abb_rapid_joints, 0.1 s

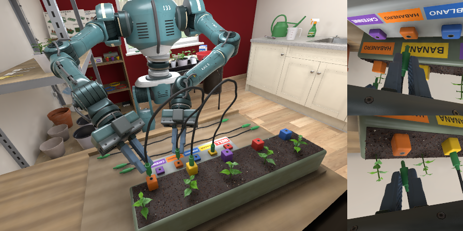R joints 73 30 -86 58 93 -30 -16, 712 -154 164, 61 45 -65, -59 81 1, 11. L joints 70 9 -97 68 28 -41 66, 630 -56 108, 70 -31 -65, 41 91 1, 11. Torso joints 507. Base. Camera 984 -129 440, -84 17 -51, 24 97 -9
T_ROB_R: MoveAbsJ [73.3,30.2,-86.4,57.6,93.4,-29.7,-16.2], vmax, fine, tool0;
T_ROB_R: g_MoveTo 10.8;
T_ROB_L: MoveAbsJ [69.8,8.5,-97.3,68.3,27.8,-41.4,65.9], vmax, fine, tool0;
T_ROB_L: g_MoveTo 10.8;
Set_torso [507.3];
Set_base [0.0,0.0,0.0];

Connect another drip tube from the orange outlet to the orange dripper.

T_ROB_R: MoveAbsJ [72.5,30.1,-86.5,57.6,93.1,-28.9,-16.2], vmax, fine, tool0;
T_ROB_R: g_MoveTo 0.0;
T_ROB_L: MoveAbsJ [68.7,8.2,-97.3,67.3,26.6,-40.6,66.3], vmax, fine, tool0;
T_ROB_L: g_MoveTo 0.0;
Set_base [0.2,0.0,0.0];
